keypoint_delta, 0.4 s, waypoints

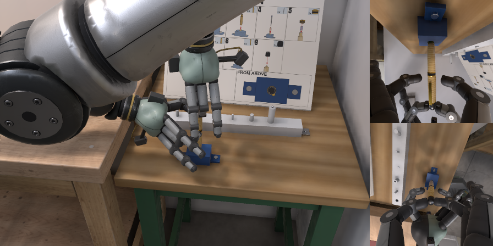R 13 440 619, -1 100 2, 16 2 -99, 8, tips 0 -15 129, 23 78 145, 0 11 130, -23 77 145. L 16 490 619, 93 37 1, 3 -10 99, 34, tips 0 27 129, 23 -101 130, 0 -25 131, -23 -101 130. Base. Camera 1405, -2 61 79, 100 4 0

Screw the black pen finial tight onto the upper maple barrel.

R500500500502501492499500508t500505498i500500500m500492495r500500500 L489503475485500545507501537t500500500i500498498m500500500r500498498 B500500500
